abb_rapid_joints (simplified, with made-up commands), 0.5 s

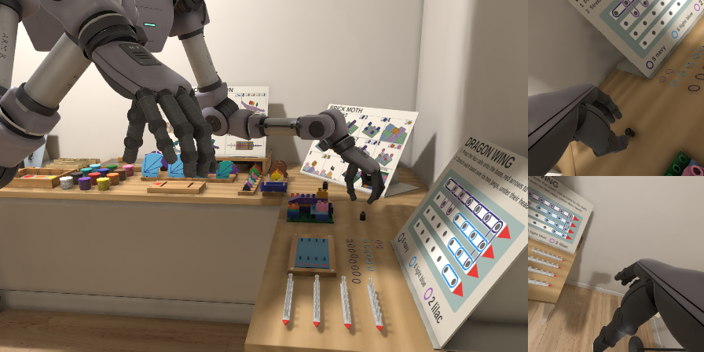R joints 7 24 133 21 -101 16, 450 -330 307, 0 0 -100, 100 0 0, 96, tips 15 -12 123, 26 105 124, 5 106 125, -16 106 122, -40 102 103. L joints 1 20 92 17 -56 4, 490 402 65, -1 1 -100, -100 -4 1, 30, tips 15 -23 124, 22 -68 126, 5 -69 125, -11 -40 66, -27 -38 59. Torso joints 633. Base. Camera 797 -720 414, -46 85 -25, 88 48 -1
T_ROB_R: MoveAbsJ [7.5,23.7,133.4,20.8,-100.7,16.2], v10, fine, tool0;
T_ROB_R: g_MoveTo 96.0;
T_ROB_R: Set_thumb [15.0,-12.1,123.1];
T_ROB_R: Set_index [25.9,105.5,124.4];
T_ROB_R: Set_middle [5.0,106.4,125.3];
T_ROB_R: Set_ring [-16.1,106.2,121.7];
T_ROB_R: Set_little [-39.7,102.0,103.2];
T_ROB_L: MoveAbsJ [1.0,19.9,91.7,16.9,-56.1,3.7], v10, fine, tool0;
T_ROB_L: g_MoveTo 30.4;
T_ROB_L: Set_thumb [15.0,-23.4,124.2];
T_ROB_L: Set_index [22.4,-68.5,125.6];
T_ROB_L: Set_middle [5.0,-69.1,125.2];
T_ROB_L: Set_ring [-11.3,-40.3,66.0];
T_ROB_L: Set_little [-27.1,-37.7,59.3];
Set_torso [632.9];
Set_base [0.0,0.0,0.0];

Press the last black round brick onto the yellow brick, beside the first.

T_ROB_R: Set_thumb [15.0,-12.0,123.1];
T_ROB_R: Set_index [25.9,105.4,124.4];
T_ROB_R: Set_middle [5.0,106.3,125.3];
T_ROB_R: Set_ring [-16.1,106.2,121.8];
T_ROB_L: MoveAbsJ [1.2,20.3,90.3,19.6,-54.9,0.4], v30, fine, tool0;
T_ROB_L: g_MoveTo 24.2;
T_ROB_L: Set_thumb [15.0,-27.2,124.3];
T_ROB_L: Set_index [22.4,-66.8,125.2];
T_ROB_L: Set_middle [5.0,-66.7,124.8];
T_ROB_L: Set_ring [-11.3,-40.4,65.2];
T_ROB_L: Set_little [-27.1,-37.2,58.9];
Set_base [-0.1,0.0,0.0];
